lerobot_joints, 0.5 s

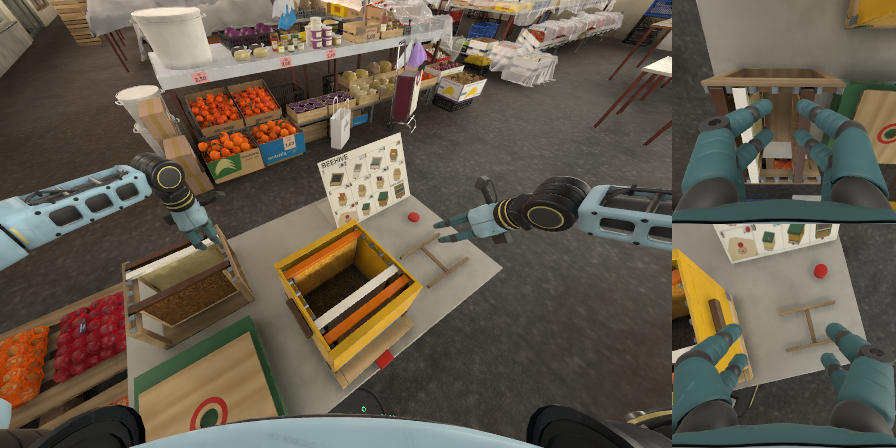R joints -25 113 8 121 84 -34 116, 490 -310 1078, 48 18 -86, 34 -94 0, 84, tips 19 -50 131, 19 50 131, -19 50 131, -19 -50 131. L joints 88 63 -99 91 89 -78 61, 497 353 1022, 0 -1 -100, -83 -56 1, 24, tips 19 20 131, 19 -20 131, -19 -20 131, -19 20 131. Torso joints 825. Base. Head 0 50. Camera 131 0 1521, 64 0 -77, 0 -100 0
{"right_j1.pos": -25.4, "right_j2.pos": 113.4, "right_j3.pos": 7.6, "right_j4.pos": 121.2, "right_j5.pos": 84.5, "right_j6.pos": -33.6, "right_j7.pos": 115.8, "right_grip.pos": 76, "right_thumb_x.pos": 18.8, "right_thumb_y.pos": -50.4, "right_thumb_z.pos": 130.8, "right_index_x.pos": 18.6, "right_index_y.pos": 50.2, "right_index_z.pos": 131.2, "right_middle_x.pos": -18.6, "right_middle_y.pos": 50.3, "right_middle_z.pos": 131.2, "right_ring_x.pos": -18.6, "right_ring_y.pos": -50.4, "right_ring_z.pos": 131.3, "left_j1.pos": 87.9, "left_j2.pos": 63.4, "left_j3.pos": -99.4, "left_j4.pos": 90.9, "left_j5.pos": 89.3, "left_j6.pos": -78.4, "left_j7.pos": 61.4, "left_grip.pos": 21, "left_thumb_x.pos": 18.7, "left_thumb_y.pos": 20.2, "left_thumb_z.pos": 131.2, "left_index_x.pos": 18.6, "left_index_y.pos": -19.5, "left_index_z.pos": 131.0, "left_middle_x.pos": -18.6, "left_middle_y.pos": -20.0, "left_middle_z.pos": 130.8, "left_ring_x.pos": -18.6, "left_ring_y.pos": 19.7, "left_ring_z.pos": 131.2, "t1.pos": 825.2, "forward.pos": 0.0, "left.pos": 0.0, "turn_left.pos": 0.0, "pan.pos": 0.0, "tilt.pos": 50.0}

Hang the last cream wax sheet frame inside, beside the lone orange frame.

{"right_j1.pos": -25.5, "right_j2.pos": 113.5, "right_j3.pos": 7.7, "right_j4.pos": 121.2, "right_j5.pos": 84.6, "right_j6.pos": -33.7, "right_j7.pos": 115.8, "right_grip.pos": 76, "right_thumb_x.pos": 18.8, "right_thumb_y.pos": -50.6, "right_thumb_z.pos": 130.8, "right_index_x.pos": 18.6, "right_index_y.pos": 50.5, "right_index_z.pos": 131.1, "right_middle_x.pos": -18.6, "right_middle_y.pos": 50.9, "right_middle_z.pos": 130.5, "right_ring_x.pos": -18.6, "right_ring_y.pos": -51.1, "right_ring_z.pos": 131.1, "left_j1.pos": 86.4, "left_j2.pos": 68.1, "left_j3.pos": -101.4, "left_j4.pos": 73.6, "left_j5.pos": 93.0, "left_j6.pos": -75.4, "left_j7.pos": 39.0, "left_grip.pos": 21, "left_thumb_x.pos": 18.7, "left_thumb_y.pos": 20.5, "left_thumb_z.pos": 131.3, "left_index_x.pos": 18.6, "left_index_y.pos": -19.9, "left_index_z.pos": 131.1, "left_middle_x.pos": -18.6, "left_middle_y.pos": -20.3, "left_middle_z.pos": 130.9, "left_ring_x.pos": -18.6, "left_ring_y.pos": 20.1, "left_ring_z.pos": 131.3, "t1.pos": 824.6, "forward.pos": 0.1, "left.pos": -0.1, "turn_left.pos": 0.0, "pan.pos": 0.0, "tilt.pos": 50.0}
